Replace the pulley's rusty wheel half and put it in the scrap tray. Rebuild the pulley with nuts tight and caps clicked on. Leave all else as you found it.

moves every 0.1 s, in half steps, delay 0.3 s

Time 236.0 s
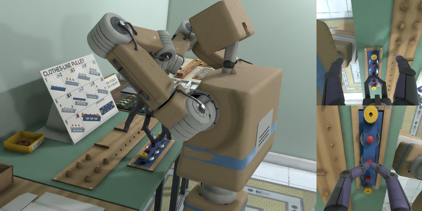C518 R507643577500600500595500469000t500495645i500507646e531551621 L500620539500600500405500530126t500575646i500426647e471538495

R502518501t500504499i500490498
R502508501t500488505i500507504e502496496
R504492506t500460508i500541507e510484502
R508472512t500437501i500564501 L503500499
R517454527t500449496i500557496
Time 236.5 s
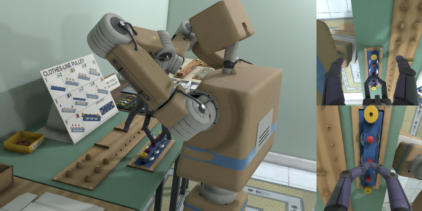C518 R507643577500600500595500469000t500495645i500507646e531551621 L500620539500600500405500530126t500575646i500426647e471538495

R524450545t500469493
R532456562
R539458576
R543460582
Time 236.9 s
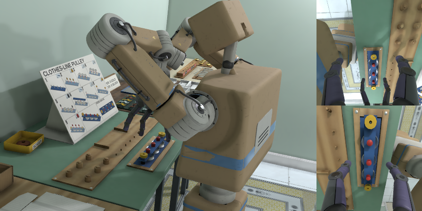C518 R508637580500600500595500469106t500437650i500561651e535547624 L500620539500600500405500530126t500575646i500426647e471538494

R542464581
R538468573
R534472562e560484543
R524480545e545486526
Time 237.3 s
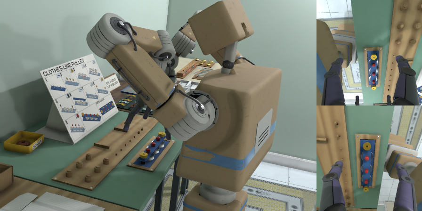C518 R516627595499600499595500469126t500426646i500574647e546541639 L500620539500600500405500530126t500575646i500426647e471538494

R517488527
R508496512
hold
hold
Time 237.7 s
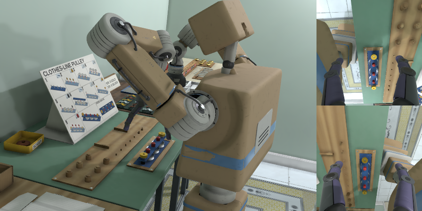C518 R523621609499600499595500469126t500426646i500574647e559538649 L500620539500600500405500530126t500575646i500426647e471538494

hold
hold
hold
hold
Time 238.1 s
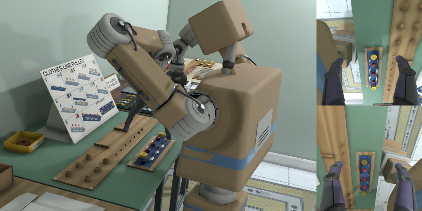C518 R523620611500600500595500469126t500426646i500574647e560538650 L500620539500600500405500530126t500575646i500426647e471538494

hold
hold
hold
hold
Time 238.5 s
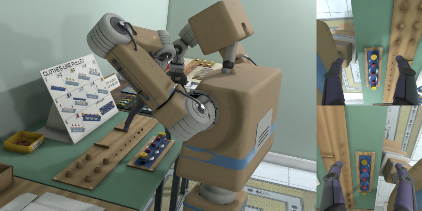C518 R523620611500600500595500469126t500426646i500574647e560538650 L500620539500600500405500530126t500575646i500426647e471538494

hold
hold
hold
hold
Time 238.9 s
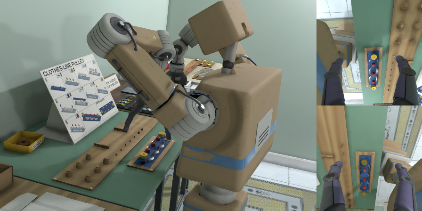C518 R523620611500600500595500469126t500426646i500574647e560538650 L500620539500600500405500530126t500575646i500426647e471538494

done
